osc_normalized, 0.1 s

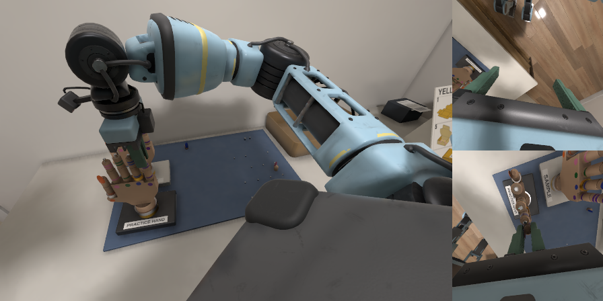R 503 -189 215, 6 -3 -100, 75 -66 7, 14. L 321 174 367, 0 0 -100, 0 100 0, 110. Base. Head -52 40. Camera 176 -67 487, 47 -61 -64, -79 -61 0

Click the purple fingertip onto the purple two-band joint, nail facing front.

[0.000, 0.001, 0.009, -0.005, 0.004, 0.000, 0.42, 0.000, 0.000, 0.000, 0.000, 0.000, 0.000, -1.00, 0.000, 0.000, 0.000, 0.000, 0.000]
